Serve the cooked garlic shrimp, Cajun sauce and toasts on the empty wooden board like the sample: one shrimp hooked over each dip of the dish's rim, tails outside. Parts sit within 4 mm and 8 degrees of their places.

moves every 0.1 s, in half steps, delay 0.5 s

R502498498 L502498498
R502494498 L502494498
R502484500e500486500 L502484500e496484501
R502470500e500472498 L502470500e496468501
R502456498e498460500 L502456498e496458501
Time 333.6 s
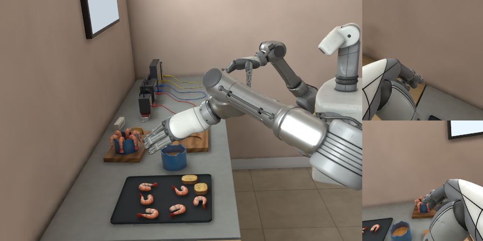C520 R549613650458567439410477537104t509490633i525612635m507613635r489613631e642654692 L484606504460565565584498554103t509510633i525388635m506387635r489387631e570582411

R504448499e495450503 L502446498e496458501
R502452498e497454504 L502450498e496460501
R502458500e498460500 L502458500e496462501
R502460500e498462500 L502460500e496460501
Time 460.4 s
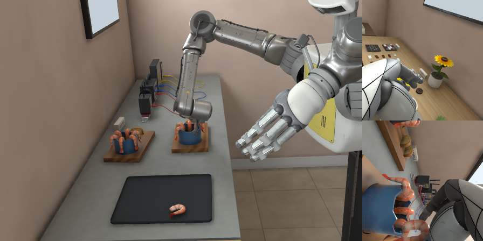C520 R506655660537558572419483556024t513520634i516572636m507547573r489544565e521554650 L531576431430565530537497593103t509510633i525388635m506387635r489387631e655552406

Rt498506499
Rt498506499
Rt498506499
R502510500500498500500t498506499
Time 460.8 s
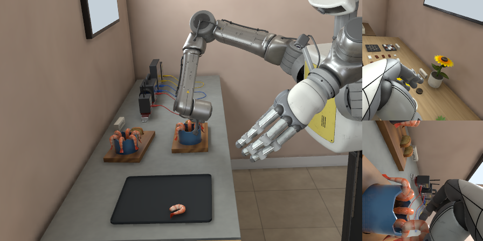C520 R506655659537558572419483556024t513520634i516572636m507547573r489544565e521554650 L531576431430565530537497593103t509510633i525388635m506387635r489387631e655552406

R502528498t498506499
R500536498t498506499
R500536500t498506499
R502532502t498506499
R504524503t498506499
R504518501t498506499
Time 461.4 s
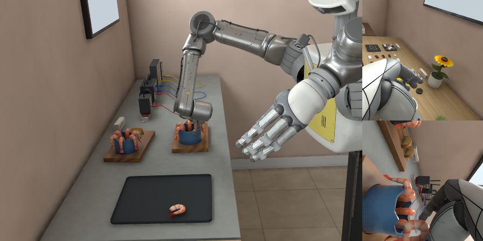C520 R506656659537558573418483555024t513520634i516572636m507547573r489544565e521554649 L531576431430565530537497593103t509510633i525388635m506387635r489387631e655552406

R502512500t498506499
R500508502t499503500i500497500
Rt500500501i500499500
Rt500499500i500501500
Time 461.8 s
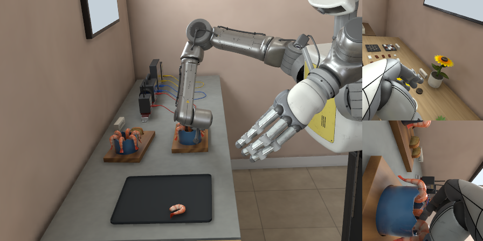C520 R506664659537558573418483555024t513520634i516572636m507547574r489544565e518561647 L530576431430565530537497593103t509510633i525388635m506387635r489387631e655552406

hold
Rt500500499i500502499
Rt500499500i500502500
Rt499495500i500505500
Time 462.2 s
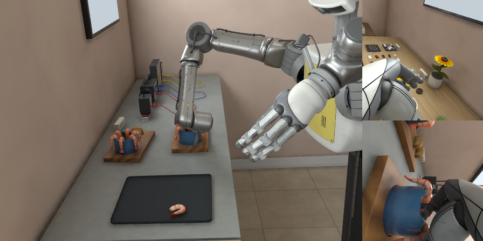C520 R506666659537558573418483555024t513519634i516573636m507547573r489544565e517564646 L531576431430565530537497593103t509510633i525388635m506387635r489387631e655552406

Rt499492500i500511500m500500502r500499503
Ri500512500r500499504
Rt500497500m500500505r500499504
Rt500501500m500500505r500500503
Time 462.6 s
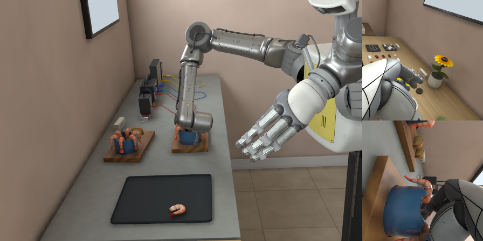C520 R506667659537558572418483555027t513517634i516574636m507547574r489544565e517564646 L531576431430565530537497593103t509510633i525388635m506387635r489387631e655552406

hold
Rt501503500
Rt501503500r500500501
hold
